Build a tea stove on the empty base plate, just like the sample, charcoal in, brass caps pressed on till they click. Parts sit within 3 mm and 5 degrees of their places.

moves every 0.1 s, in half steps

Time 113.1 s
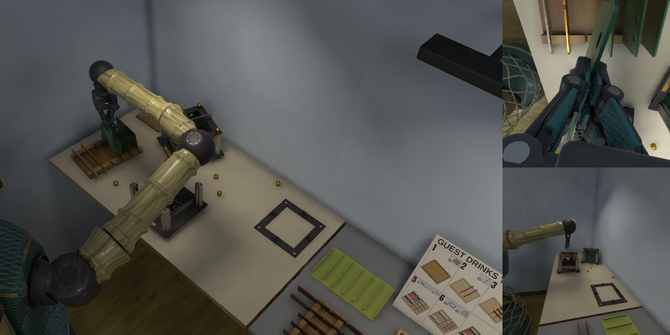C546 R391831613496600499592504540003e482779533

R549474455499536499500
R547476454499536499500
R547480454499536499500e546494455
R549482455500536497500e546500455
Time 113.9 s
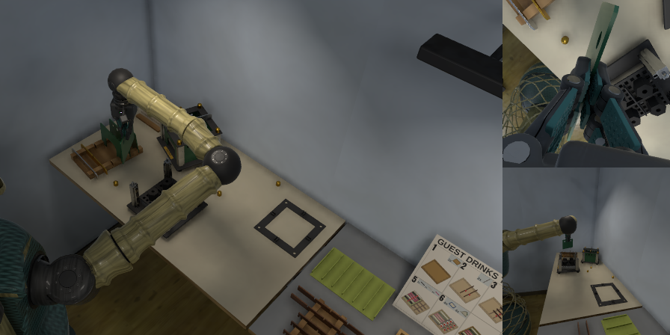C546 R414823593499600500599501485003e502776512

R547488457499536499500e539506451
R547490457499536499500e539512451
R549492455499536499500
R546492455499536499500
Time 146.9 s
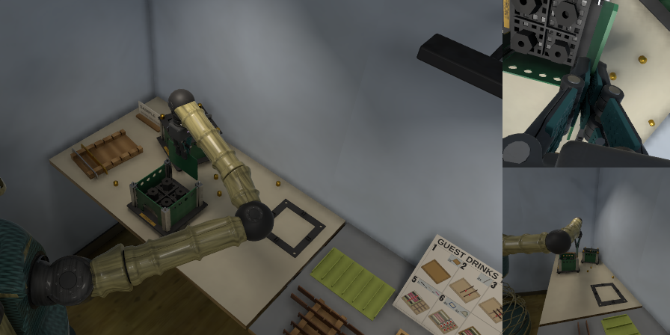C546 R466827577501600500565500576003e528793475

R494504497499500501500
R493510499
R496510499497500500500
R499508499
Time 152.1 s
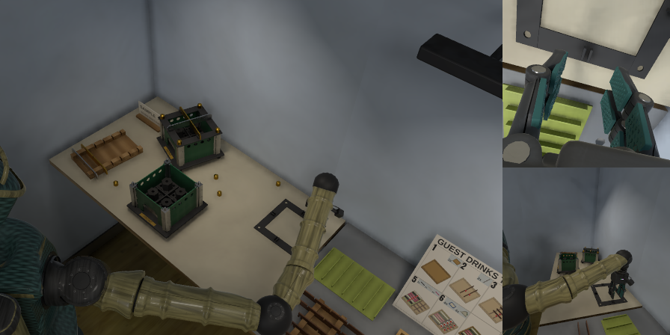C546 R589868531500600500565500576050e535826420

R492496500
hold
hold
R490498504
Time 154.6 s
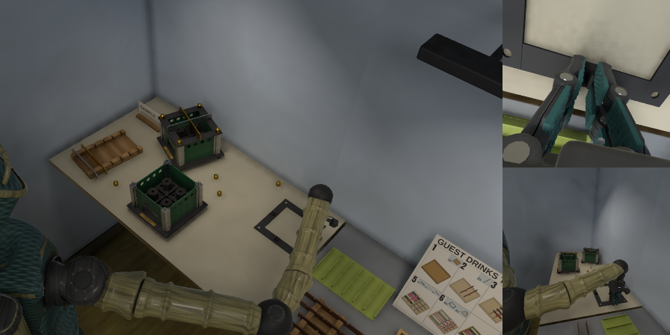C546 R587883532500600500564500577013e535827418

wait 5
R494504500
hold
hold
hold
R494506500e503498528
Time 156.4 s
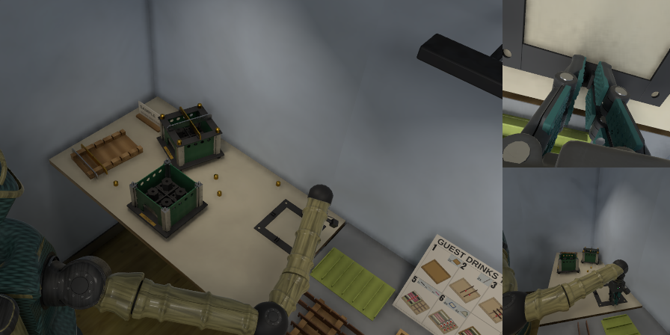C546 R587883531501600500564500577013e534834420

R492508506e502506527
Re502504524
R492510506e500510523
Re499512521
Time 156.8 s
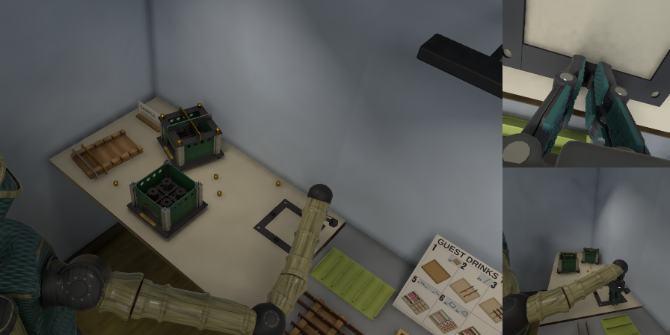C546 R587882532501600500564500577013e534839421

Re499512521
Re499514521
Re499514521
Re497516520
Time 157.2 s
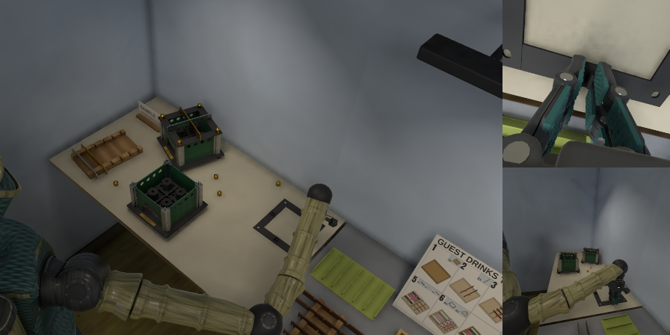C546 R587882532501600499564500577013e533843423

R494512503e497518520
Re497520520
R494512503e496522521
R493510504e496520521
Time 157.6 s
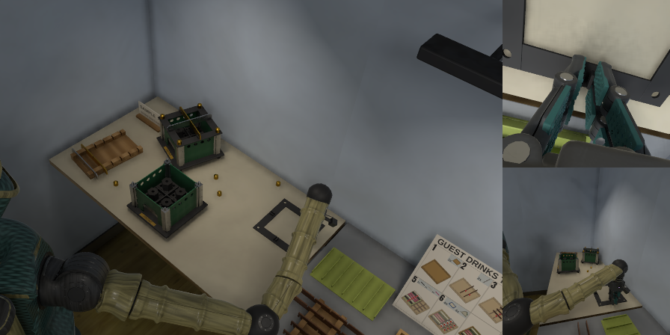C546 R587882532501600499564500577013e532849425

R493504504499498499500e500504517
R493494504494498494500e506482514
R493474504487500487500e510466521
R490454507481500479500
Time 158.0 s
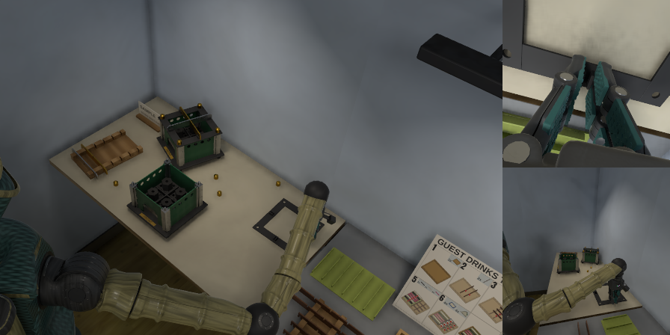C546 R586882532504600496564500577013e532848427

R483442509480500475500
R478436512477500472500
R471434516476500471500
R466432520476500471500
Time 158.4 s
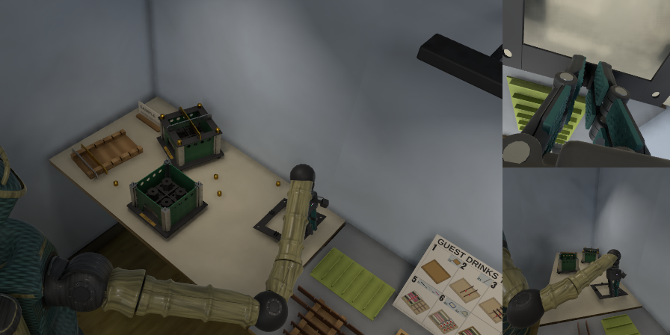C546 R584869535526594478564500577013e535835431

R464434523476500471500
R461438526477498472500
R465454525481498479500
R473470519487500487500
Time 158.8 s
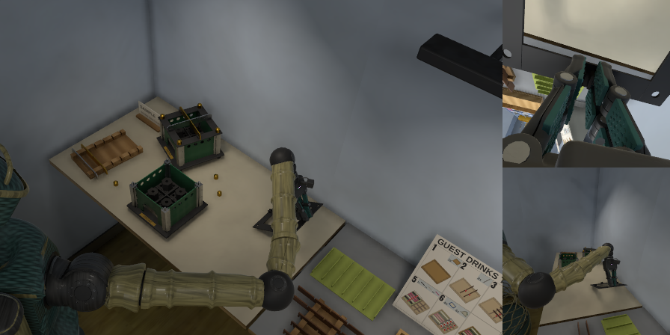C546 R578858540545582464563499577013e536820440

R478478512489502489500
R476478510489502489500
R472474512484502485500
R465466513477504478500e488402558
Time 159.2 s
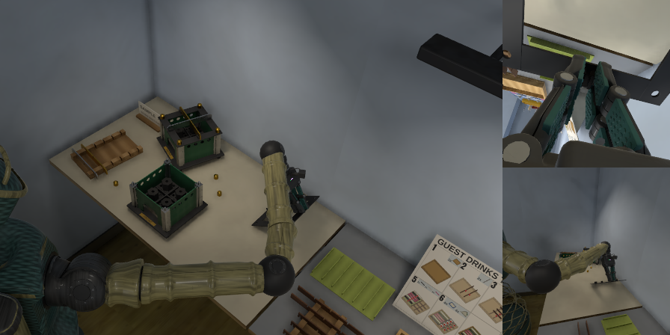C546 R574854545553574460562498578013e536811447

R458460515471506472500e478372574
R455452518468506467500e466360592
R452456523470504468500e456382600
R452468523473504474500e453416600
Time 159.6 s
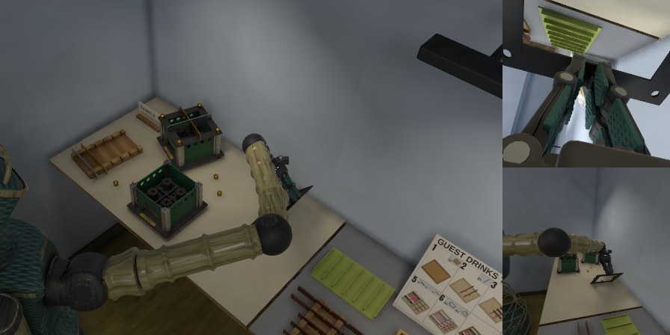C546 R566847550567552447563498577013e529782464

R458462523477502478500e450430594
R464446520480502481500e448432580
R466426520486502486500e444428566
R469410515e443420542
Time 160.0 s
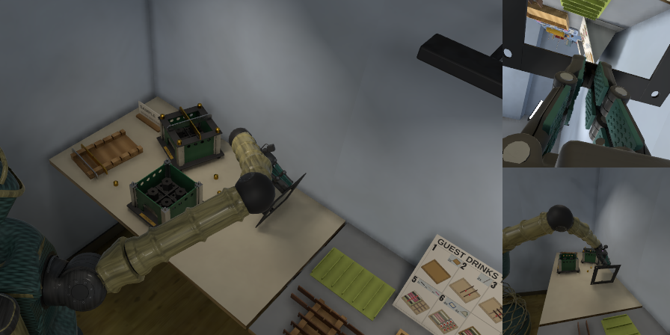C546 R558836555573532439564500577013e515761481

R466404512e438412526
R455408509e430412527
R441416512e418414532
R430426515e410422538
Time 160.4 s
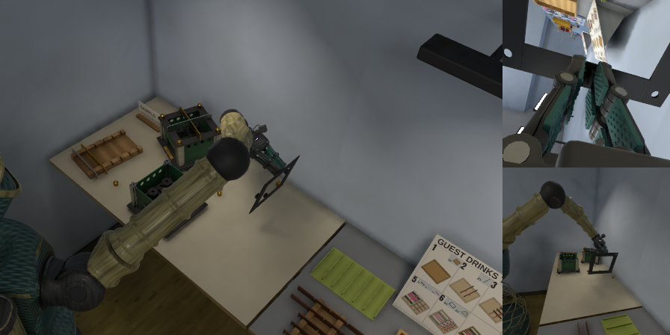C546 R550818556572532439564500576013e495735486

R424436515e402430541
R418448515e393438544
R414458517e386444548
R415466518e378452549
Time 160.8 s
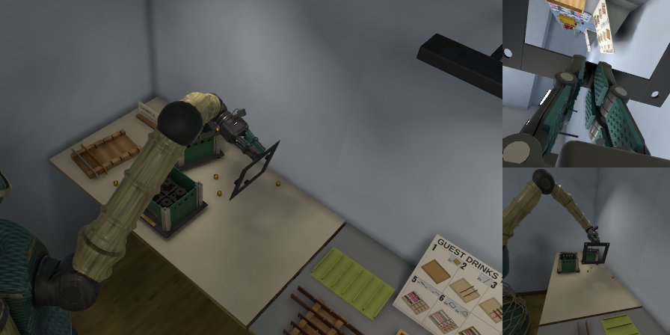C546 R531804559573532439564500577013e468717495

R418474518e386464540
R421482515e417474522
R417484514500500500500e442482511
R400476514e448484508
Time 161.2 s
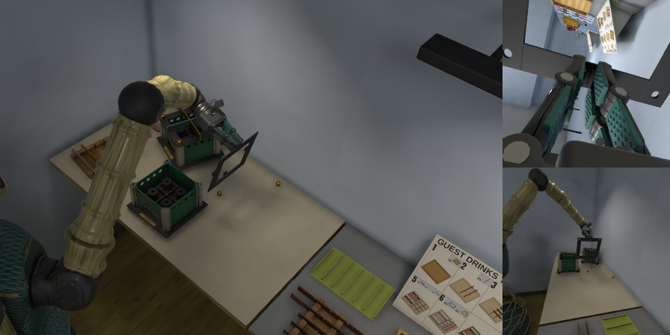C546 R509798563573533440564500577013e447710500

R390474516e448486508
R390478516e449488509
R398482516e448490511
R403486514e446492512
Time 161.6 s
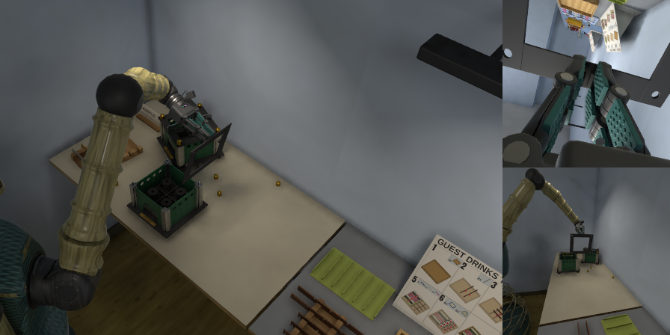C546 R485794567573533440564500577013e435707502

R397484514e446496512
R393484513e444498512
R394486514e444498512
R398490516e444500515
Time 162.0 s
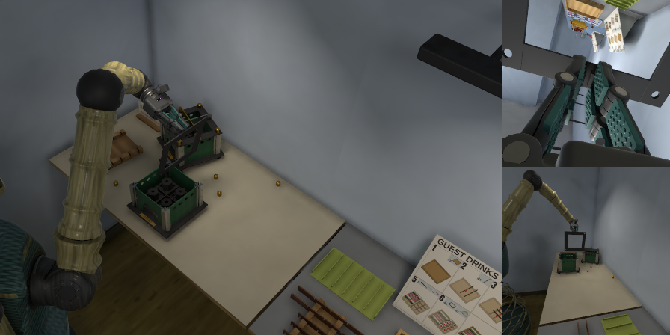C546 R462792570573533440564500577013e423706504

R398494516e444504518
R396498516500502497500e442508519
R404508513e430510521
R424524510e407514521
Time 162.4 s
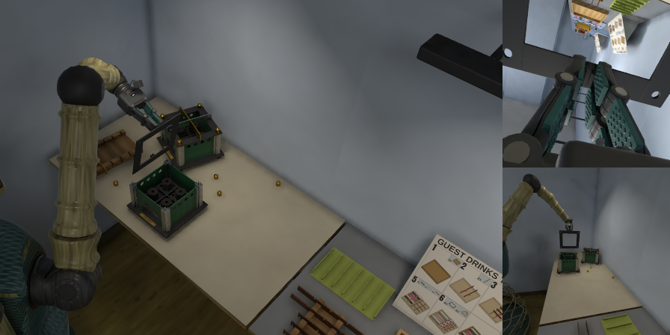C546 R443792573572533439564499577013e409708508

R449526506e413514515
R476512502e453508508
R496498499
hold
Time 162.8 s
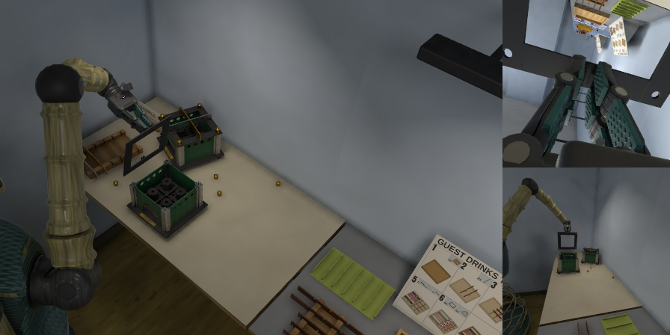C546 R434797574573532439564499576013e397710510

hold
hold
hold
R503496497
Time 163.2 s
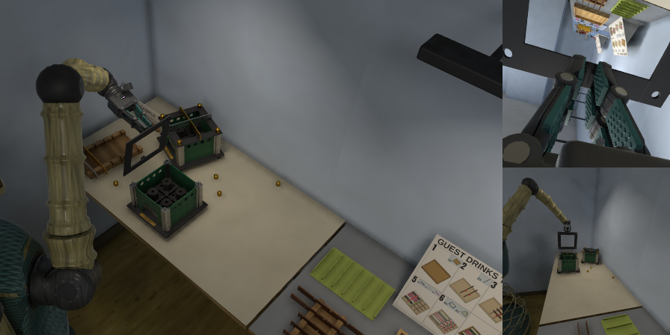C546 R434797574573532439564499577013e397709510

R504494496
hold
hold
hold
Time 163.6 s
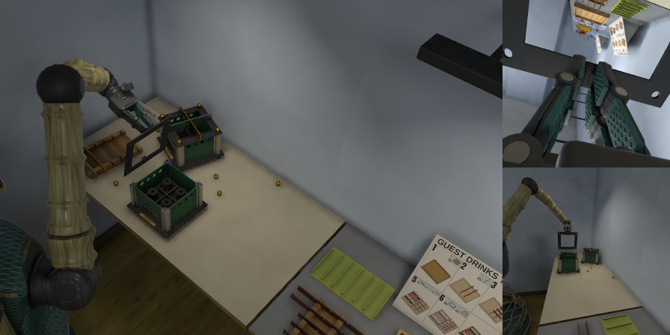C546 R435796574573532439564499576013e398709510

R496524504e461516515
R494552509e450528529
R499560501503500503500e482522524
R515556487507500510500
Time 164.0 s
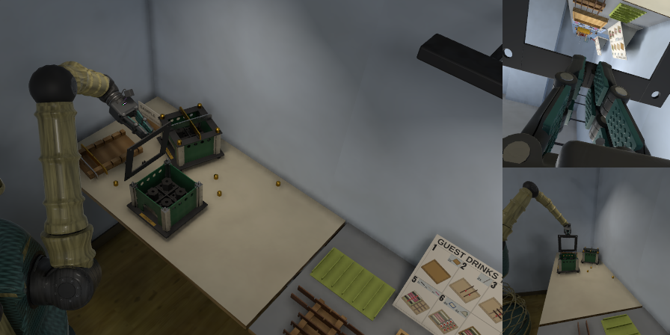C546 R434806575572533439564499576013e392713514

R538536464516502518500
R549516453522500524500
R550512451523500528500
R546516455523500528500
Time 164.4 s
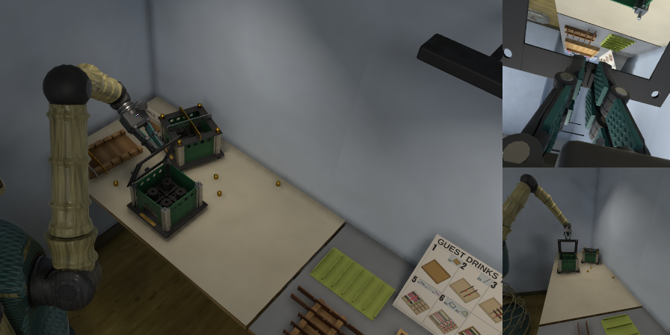C546 R444813566565554446565499576013e406705504

R542520463523500528500
R536520468522500527500
R532520470522500527500
R532524470522500527500e598484436
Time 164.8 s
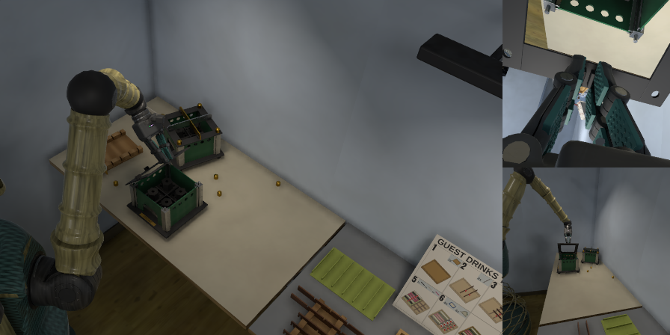C546 R452817560553573456565499576013e425699490

R531528471522500527500e602492435
R529530473522500527500e597498435
R525534474522500527500e594506435
R521532478520500525500e587510442
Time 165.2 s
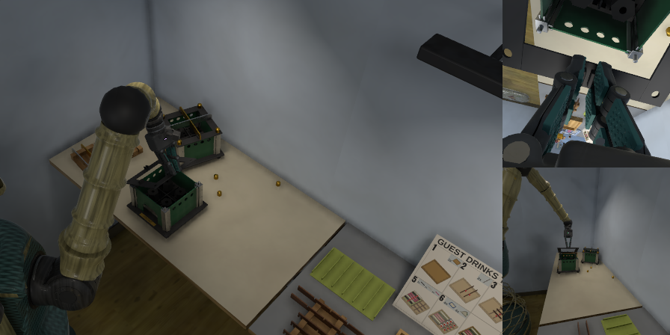C546 R460825553533590473565499576013e447698475

R513518487513500515500
R503504497
hold
R499496499
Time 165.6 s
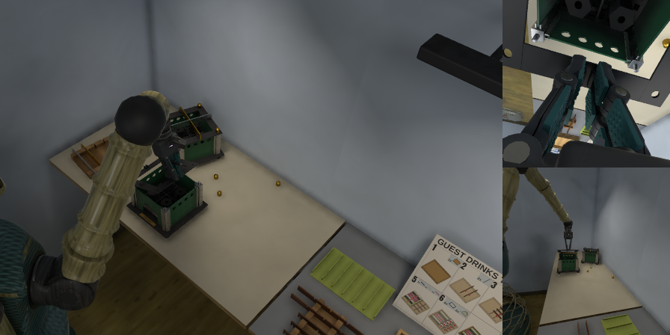C546 R462828552526594478565500576013e454699471

hold
R508498494501500501500
R515498490503500506500
R521500484504500507500
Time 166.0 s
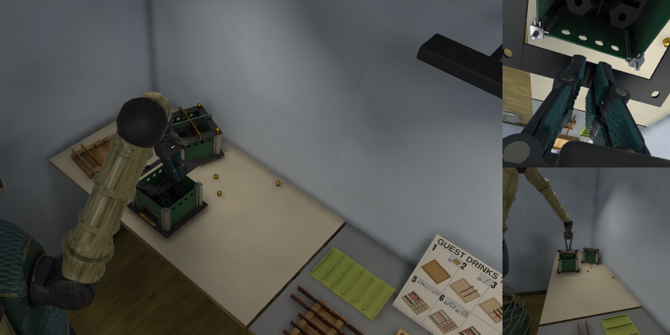C546 R463828551525595479565500576013e457699468

R517506483507500507500
R510514490507500507500e515504481
R507518493507500510500e490494493
R507522493507500510500e477490500
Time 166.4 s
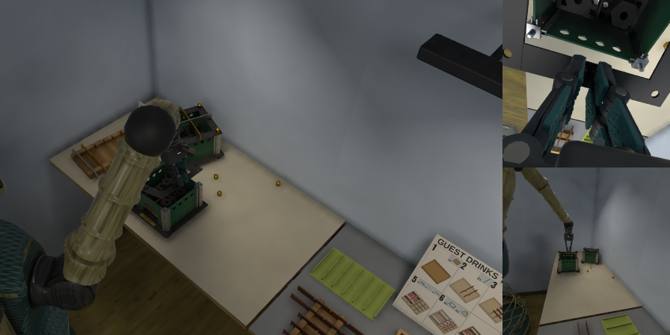C546 R467832548518597485565500576013e460700464

R506528491509500508500e492496500
R507534493511500511500e503500500
R508538491513500513500e504500499
R506534491512500514500e504502499
